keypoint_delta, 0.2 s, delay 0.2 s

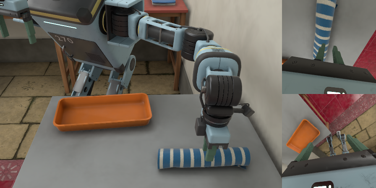R -395 326 765, 0 100 0, -90 0 43, 110. L 186 537 467, 1 100 0, -1 0 -100, 25. Base. Camera 616, 0 59 81, 100 0 0

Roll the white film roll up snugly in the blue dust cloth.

R500500500 L501490555500501500500501500 B500500500
